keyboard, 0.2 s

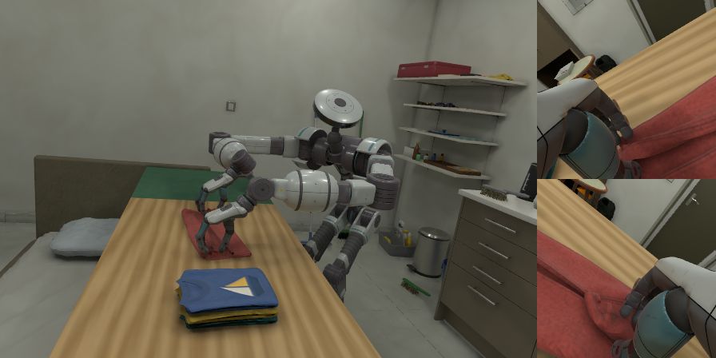R -187 508 1483, -7 100 -3, -93 -7 -37, 34, tips 21 31 153, 30 85 154, 6 85 155. L -126 517 1150, -9 100 -4, 93 10 36, 35, tips 21 -30 153, 30 -85 154, 6 -86 154. Base. Camera 551, 3 22 97, 99 -11 0

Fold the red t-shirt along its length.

R> d2 r1 i1 l2 L> d2 r1 w1 i1 l2 x1
